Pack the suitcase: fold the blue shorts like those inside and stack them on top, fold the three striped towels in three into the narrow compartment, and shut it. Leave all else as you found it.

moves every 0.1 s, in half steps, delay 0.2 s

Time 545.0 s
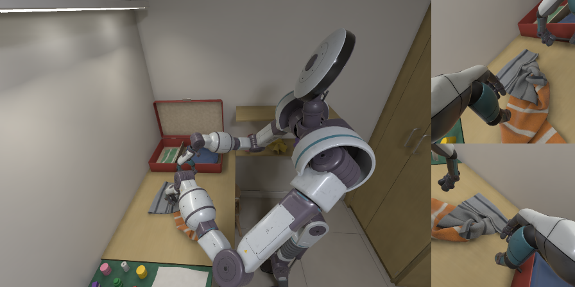C534 R444732504507600501401507493041t522527653i529588655m506588654e568710546 L437732437506600498590493458040t521472653i530412654m506412654e509689324

R528482510498500518500 L527484463509510516500
R521488509499500514500 L520490474506508512500
R513492505500500508500 L515492481505506507500
R505496503499500504500 L506496491
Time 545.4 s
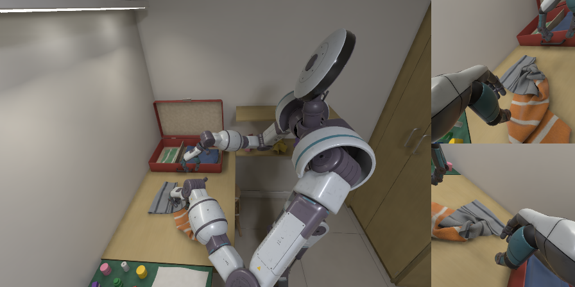C534 R450728506493600500401493492041t522527653i529588655m506588654e581710550 L443728429493600503587507451040t521472653i530412654m506412654e518688310

hold
hold
hold
L500500498
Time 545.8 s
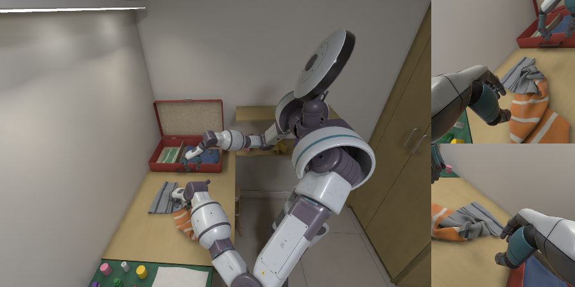C534 R451727506491600499401491492041t522527653i529588655m506588654e583710550 L444727428492600505586509449040t521472653i530412654m506412654e519688308

hold
L500500498
L498500498
hold
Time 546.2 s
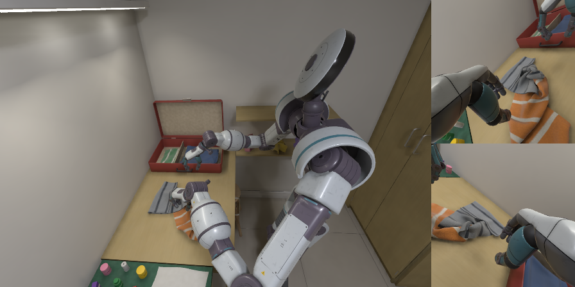C534 R451727506491600499401491492041t522527653i529588655m506588654e583710550 L444727427492600505586509450040t521472653i530412654m506412654e519688308

hold
hold
R497500493500506500500t500505500i500497500m500496500 L499500494
R495502485500514498500i500499500m500499500 L497498485500502502500
R493502476498520498500t500511498i500495499m500497499 L497498477
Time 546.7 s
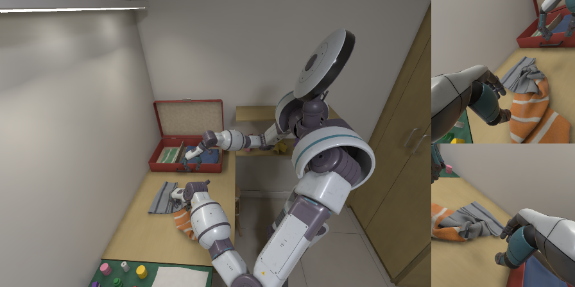C534 R451727506491600499401491493040t522528653i529588655m506588654e582711549 L443727427492600505586509450040t521472653i530412654m506412654e520687307

R490500471498526498500t500501500i500498500m500498500 L496496472502504500500
R487502466501532496500t500502499m500499500 L495496468502504500500
R486502464501534496500t500506499i500496500m500498500 L495496468502504502500
R487504464501534496500t500498500i500501500m500501500e462522442 L495498466502506502500e514478466
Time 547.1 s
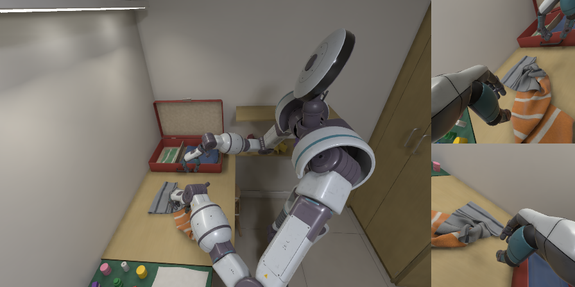C534 R449728501493600499401493510030t522535653i529585654m506585654e577717539 L442727422491599505585510448040t521472653i530412654m506412654e522685302

R487504464501534496500i501500500m500499500 L495496466502506502500e514476466
R487504464501534496500i500501500 L495494466502504502500e513478468
R487506464499534494500 L495496466502504500500
R487506466499534496500 L495496466502504500500
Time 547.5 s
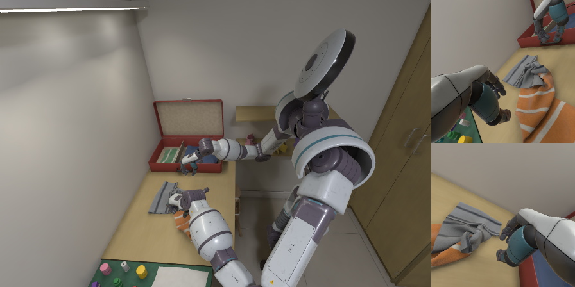C534 R446729493496600500406496535030t522534653i530584654m506584654e569722526 L441726415489599506582512445040t521472653i530412654m506412654e525680295

R487504466501534496500 L493494466502504502500
R487508464501534496500 L495496466502504500500
R486508460500534498500 L495496466502504500500
R486510460498534498500 L495496466502506502500
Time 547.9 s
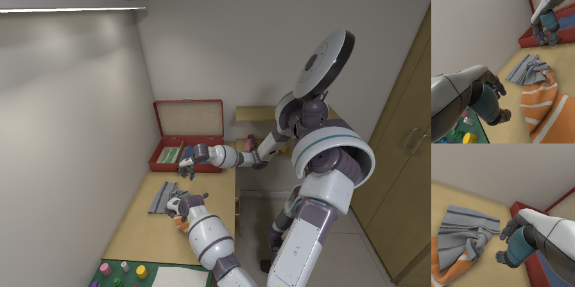C534 R444730485499600499418500558031t521532653i529584654m506584654e561725511 L440725407489599508580514442040t521472653i530412654m506412654e528676289

R487510458498534498500 L495496466502506502500
R487514458500534498500 L493494466
R488518462500534498500e470496442 L493496466502504500500
R492522474498534498500 L495496466502504502500
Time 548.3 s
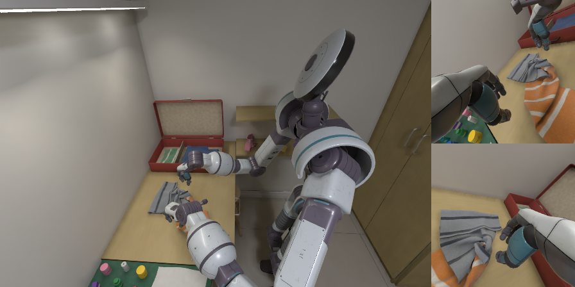C534 R442732478500600497433502575031t521532653i529584654m506584654e556726500 L439724401488599509578515440040t521472653i530412654m506412654e531673285

R494526482498530498500 L495496468502504502500
R498536489498520498500 L498498473502504500500
R498540498500510498500 L497496479502504500500
R500536502 L497498487
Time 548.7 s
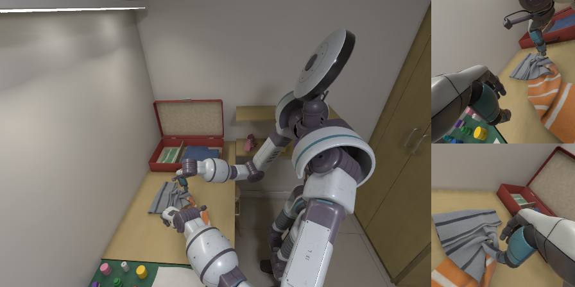C534 R439737471501600495456505590031t521532653i529584654m506584654e551726486 L438723393487599510576517437040t521472653i530412654m506412654e535667279

R500526502 L497500493
R500514500
L500498498
hold
